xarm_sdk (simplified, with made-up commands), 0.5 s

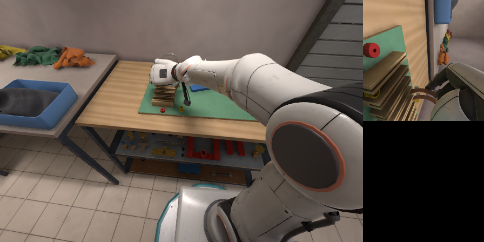R 638 301 858, 78 1 -62, -2 100 0, 92, tips 21 -11 176, 21 142 178, 9 63 90, -14 60 80, -31 59 73. Base. Head 5 52. Camera 16 164 1313, 62 6 -78, 9 -100 0
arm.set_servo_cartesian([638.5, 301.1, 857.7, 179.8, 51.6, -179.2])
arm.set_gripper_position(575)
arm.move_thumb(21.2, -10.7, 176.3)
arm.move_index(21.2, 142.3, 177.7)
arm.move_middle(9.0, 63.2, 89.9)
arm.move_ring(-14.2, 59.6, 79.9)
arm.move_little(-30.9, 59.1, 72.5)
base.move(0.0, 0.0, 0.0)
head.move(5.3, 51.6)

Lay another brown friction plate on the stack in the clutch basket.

arm.set_servo_cartesian([637.7, 301.5, 876.4, 179.8, 51.7, -179.2])
arm.set_gripper_position(483)
arm.move_thumb(21.6, 8.8, 179.7)
arm.move_index(21.6, 123.6, 181.1)
arm.move_middle(9.0, 64.0, 89.7)
arm.move_ring(-14.3, 59.7, 79.8)
arm.move_little(-30.3, 58.9, 72.5)
base.move(0.0, -0.1, 0.0)
